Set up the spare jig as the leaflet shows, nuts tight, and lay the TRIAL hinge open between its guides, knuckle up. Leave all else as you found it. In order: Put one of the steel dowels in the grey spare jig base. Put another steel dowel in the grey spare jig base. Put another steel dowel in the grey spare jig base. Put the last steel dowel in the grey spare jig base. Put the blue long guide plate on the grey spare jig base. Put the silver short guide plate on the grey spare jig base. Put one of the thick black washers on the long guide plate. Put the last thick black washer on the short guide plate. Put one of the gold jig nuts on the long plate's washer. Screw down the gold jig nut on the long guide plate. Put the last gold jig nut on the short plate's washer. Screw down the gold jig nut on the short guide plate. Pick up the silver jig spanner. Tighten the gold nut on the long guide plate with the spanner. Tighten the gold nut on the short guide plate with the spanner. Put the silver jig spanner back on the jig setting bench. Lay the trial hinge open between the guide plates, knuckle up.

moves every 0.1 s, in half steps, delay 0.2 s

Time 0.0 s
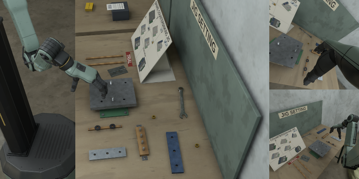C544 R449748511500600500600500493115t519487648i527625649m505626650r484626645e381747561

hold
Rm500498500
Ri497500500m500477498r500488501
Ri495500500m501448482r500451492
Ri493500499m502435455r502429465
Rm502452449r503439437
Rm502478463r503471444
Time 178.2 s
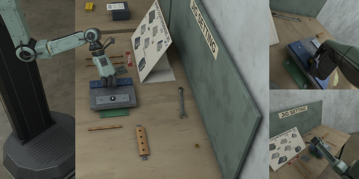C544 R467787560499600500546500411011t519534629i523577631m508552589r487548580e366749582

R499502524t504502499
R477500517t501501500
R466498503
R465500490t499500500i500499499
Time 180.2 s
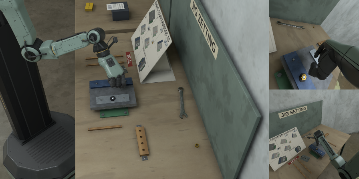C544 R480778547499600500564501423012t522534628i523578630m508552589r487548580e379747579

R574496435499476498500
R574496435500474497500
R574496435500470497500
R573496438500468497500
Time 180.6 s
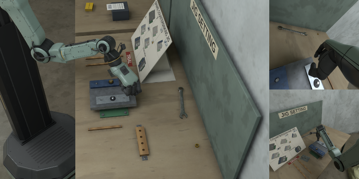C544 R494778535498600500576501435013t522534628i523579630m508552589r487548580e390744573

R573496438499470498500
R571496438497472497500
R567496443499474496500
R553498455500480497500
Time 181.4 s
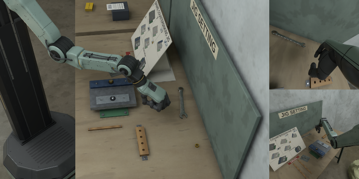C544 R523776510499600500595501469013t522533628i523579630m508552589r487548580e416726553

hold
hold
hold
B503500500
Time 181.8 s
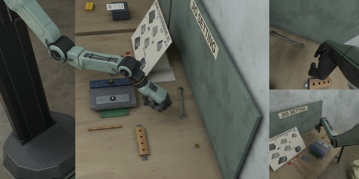C544 R523776509500600500595500470013t522533628i523579630m508552589r487548580e416726553

B512500500
B525500499
B537500497
B545499495
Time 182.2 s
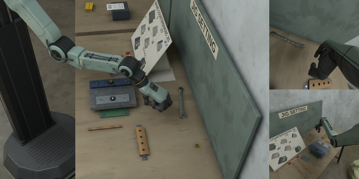C544 R526775509501600499596499470013t522533628i523579630m508552589r487548580e421726550

B550499496
R500500500 B551499499
B549499500
B544499500
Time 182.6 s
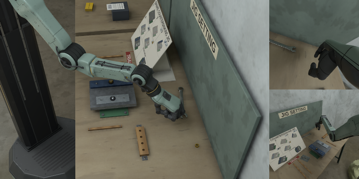C544 R539776495500600500595500470013t522533628i523579630m508552589r487548580e432726538

B535500501
B522500501
B510500499
hold
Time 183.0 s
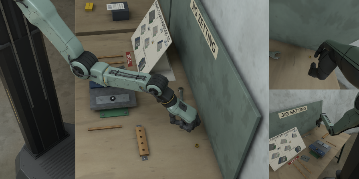C544 R554777481500600500595500470013t522533628i523579630m508552589r487548580e447726523

hold
hold
hold
hold
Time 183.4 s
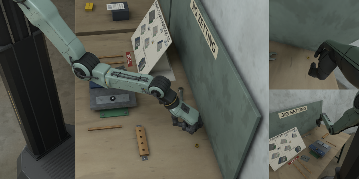C544 R554776480500600500595500470013t522533628i523579630m508552589r487548580e447726523

hold
hold
hold
hold
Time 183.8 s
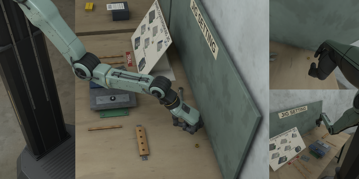C544 R554776480500600500595500470013t522533628i523579630m508552589r487548580e447726523

hold
hold
R500498500e502510499
Re502518499
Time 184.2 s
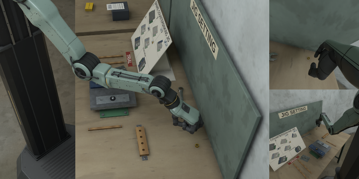C544 R554776480500600500595500470013t522533628i523579630m508552589r487548580e447726523

R500498500e502524499
Re503526497
Re506530498
Re506532498
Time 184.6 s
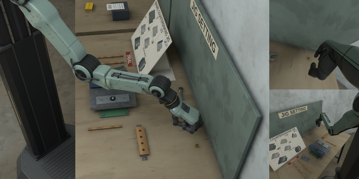C544 R554776480500600500595500470013t522533628i523579630m508552589r487548580e448731523

Re507532496
Re507532496
Re507530496
Re507526496
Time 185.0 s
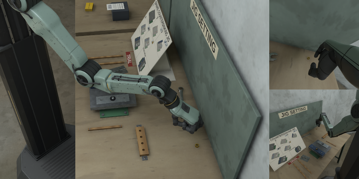C544 R554776480500600499595500470013t522533628i523579630m508552589r487548580e449737522

R500500500e507522496
Re506518498
hold
Re502506499
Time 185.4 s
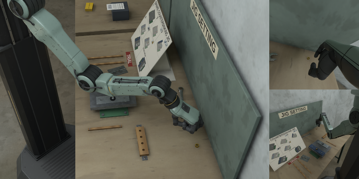C544 R554776480500600500595500470013t522533628i523579630m508552589r487548580e450744522

hold
hold
hold
R511516491500520500500
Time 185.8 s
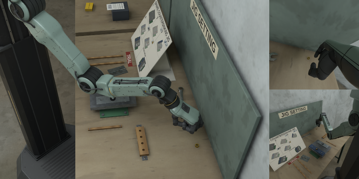C544 R554776480500600500595500470013t522533628i523579630m508552589r487548580e451744521

R523530484500538500500
R527538482500546500500
R527538480500550500500
R529540478499552498500
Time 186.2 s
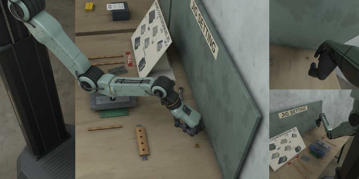C544 R557779478500600500590500457013t522533628i523579630m508552589r487548580e452744522

R529540478497550500500
R521540485497538500500
R514534491497522500500
R505522496499510498500
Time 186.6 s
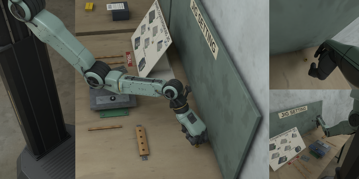C544 R563788473499600501567501426013t522533628i523579630m508552589r487548580e460737524

R502506499499504498500
hold
hold
R508514506500502500500
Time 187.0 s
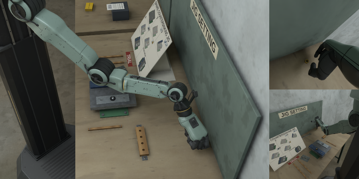C544 R565793472500600500559500419013t522533628i523579630m508552589r487548580e463734524

R515530511500506500500
R515536511500508500500
R511536509
R505528506499502498500
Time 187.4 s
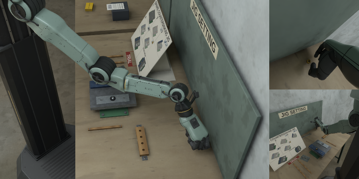C544 R567797474500600500556500417013t522533628i523579630m508552589r487548580e466731525

R501520502
R500510500
hold
Ri499501501
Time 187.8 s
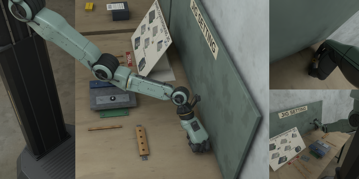C544 R568803474500600500555500416013t522533628i524579630m508552589r487548580e468729525

Rt500501501i500499501
Rt500505501i500496501
hold
Rt500504500i501495500
Ri501495500
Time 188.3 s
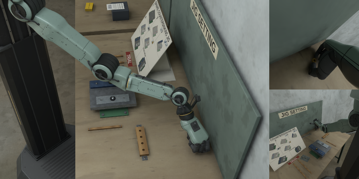C544 R568803474501600500555499416008t522537629i524576630m508552589r487548580e468729525

Ri501495500
Rt500501500i500496501
Rt500499499i499500500
Rt500501498i500498499m500500498r500501497
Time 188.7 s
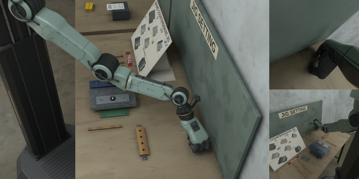C544 R568803474501600500555499416004t522538629i524571631m508552589r487548580e468729525

Rt500503498i500498498m500500496r500500496
Rt501505499i501496499
Rm500500496r500500497
Rm500500496r500500497
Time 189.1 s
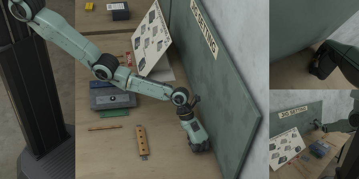C544 R568803474500600500555500416004t522539628i524571630m508552586r487548576e467729525

Ri500496499m500500496r500500497
Rt500504498m500500496r500501497
R500500500m500500496r500501497
R497480500
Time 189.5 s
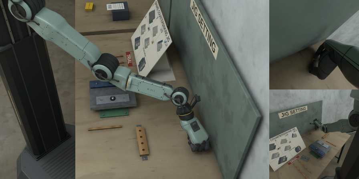C544 R568803474500600500555499416003t522539629i524571630m508552581r487549573e467729525

R493460504m500500497r500501497
R481462511500494500500
R467478520501486502500m500501498r500501498
R463484521501484502500r500501498
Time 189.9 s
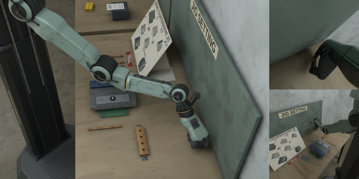C544 R567797475501600500555499417003t522539628i524571631m508553578r486550570e466732526

R463484521500484500500
R455486525500480500500
R443486532501476502500
R436484536501474502500
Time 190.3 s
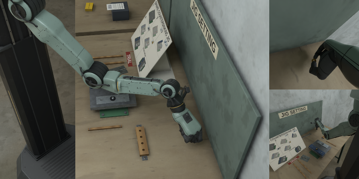C544 R558794480501600499565499424004t522539628i524571631m508553576r486551567e455743529

R428484539501470502500
R420484544501468502500
R415482548501468502500
R412480551501468502500
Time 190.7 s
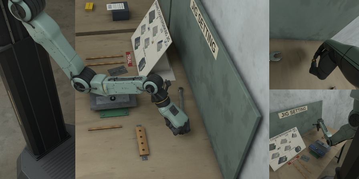C544 R543790488500600499580499440004t522539628i524571631m508553576r486551567e441755533

R410480552501466502500
R409482550503464503500
R409482550503462503500t501503499i501495497m500501499r500501500
R409480550503460503500
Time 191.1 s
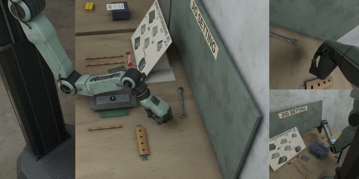C544 R524785500501600499592499462004t522539628i524571631m508553576r486551567e423764538

R410480552503458503500
R410480552501458502500
R410480552503460503500
R411482549503464503500
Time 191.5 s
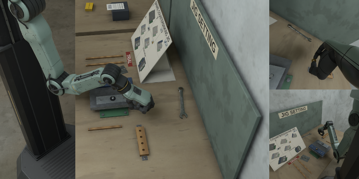C544 R501780513501600499600499495004t523539628i524570630m508554575r486552567e405769544

R424484543503468503500
R440488535503474503500
R464494520500484503500
R487498506
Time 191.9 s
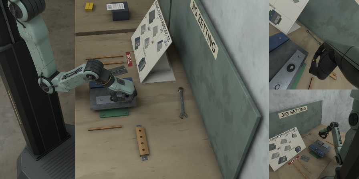C544 R485777522501600499598499518004t523539628i524570630m508554575r486552567e397770548

hold
R502500499503500503500
hold
hold
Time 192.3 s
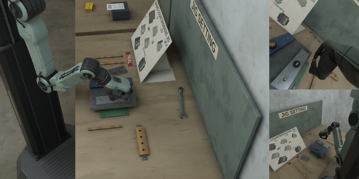C544 R482776523500600499598500522004t523539628i524570630m508554575r486552567e396770549

B495500500
B484500500
B472500500
R495496507499500498500 B467500500
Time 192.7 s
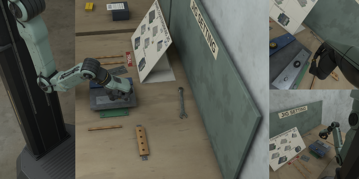C544 R481777525499600500598501522004t523539628i524570630m508554575r486552567e394770551

B473500501
B487500501
hold
hold
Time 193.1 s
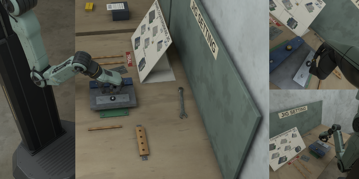C544 R471775534500600499598500522004t523539628i524570630m508554575r486552567e386770558

hold
hold
R494510505
R497526503
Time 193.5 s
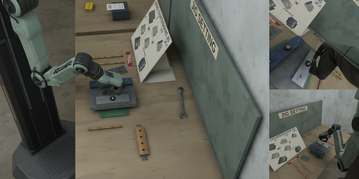C544 R473776533499600500597501522004t523539628i524570630m508554575r486552567e386770558

R500530500
R500524500
R498512501500500497500
hold
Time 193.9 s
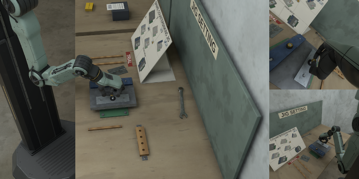C544 R472782534499600500598501522004t523539628i524570630m508554575r486552567e382770560

R500500500
hold
hold
hold
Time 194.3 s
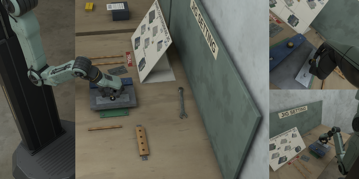C544 R472782534501600500597500522004t523539628i524570630m508554575r486552567e381770561

R500506497
R503514495500500503500
R503516497
R502510499500504500500
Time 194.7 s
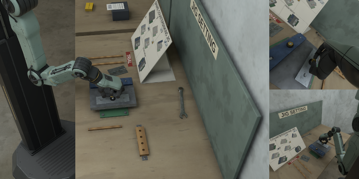C544 R472783533500600500597500522004t523539628i524570630m508554575r486552567e381770561

R497506500500524500500
R496504501500546500500
R496502501499556498500
R496502501499556498500
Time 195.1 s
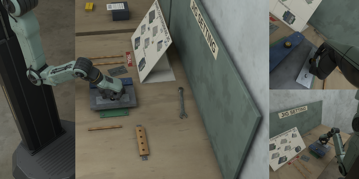C544 R472785533499600500600501510004t523539628i524571630m508554575r486552567e380770562

R496504501500556500500
R496504501500558500500
R496502501498558501500
R496502501498556501500
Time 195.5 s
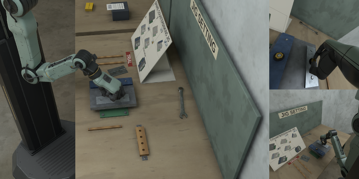C544 R472785533500600500594500467004t522539628i524571630m508554575r486552567e373770565

R496504501499556498500
R496504501499556498500
R497502503500556500500
R497502503501554502500
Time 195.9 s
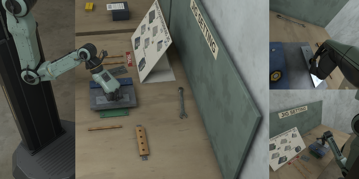C544 R471785533500600500571500430004t523539628i524571630m508554575r486552567e372770563

R498502501500534503500
R498502501
Rt500502500
hold
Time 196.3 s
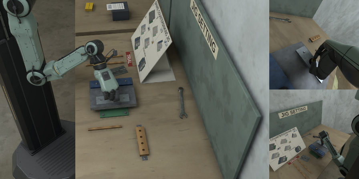C544 R471785533500600500546500411004t523539628i524571630m508554575r486552567e379770562

Ri501496498
Rt500501500i500499500
Rt500500499i500501500
Rt500499500
Ri500501500
Rt500498500i500501500
Rt500496500i499503500
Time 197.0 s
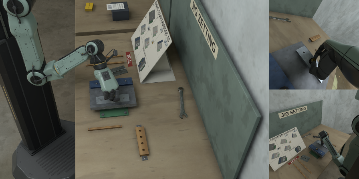C544 R471785533499600500546500411006t523538628i524572630m508554575r486552567e379770562

Ri499503500
Rt500499500
Ri500502500m500499506r500498505
Rm500499507r500496508
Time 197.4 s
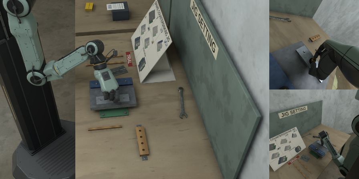C544 R471785533499600500547500411011t522535628i524575630m508554575r486552567e379770562

Rm500500507r500497509
Rt500500501m500500507r500499507
Rm500500506r500500505
Rm500499506
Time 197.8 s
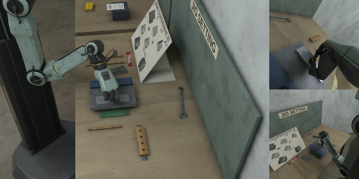C544 R471785533499600500547500411010t522536628i524576630m508553582r486548575e379770562

R500500497i500501500
R500500487
R500498479500500497500
R512498490
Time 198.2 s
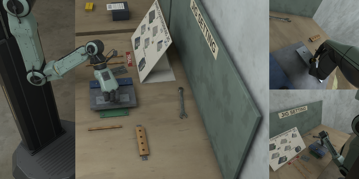C544 R471785533499600500547500411010t522535629i524577630m508553589r486548579e379770562

R524500506
R524500519t502503498
R515500524
R495502522t502503498
